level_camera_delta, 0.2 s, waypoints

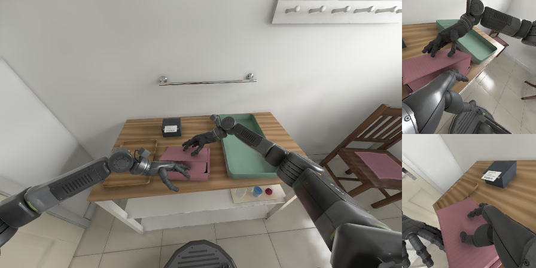R -41 513 407, -51 49 -71, -66 31 69, 74, tips 23 36 123, 24 98 126, 4 150 106, -17 142 100, -38 123 85. L -85 495 235, 56 63 -54, -48 -28 -83, 80, tips 15 -33 124, 21 -106 124, 4 -149 106, -13 -143 99, -38 -123 85. Base. Head -5 42. Camera 633, 0 69 73, 100 0 0

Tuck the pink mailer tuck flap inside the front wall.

R498499502492500500502t492497501i500501500m500500500r499501500l500500501 L500498501500500500501t500500500i500499500m500499500r503501502 B500500500 E499499
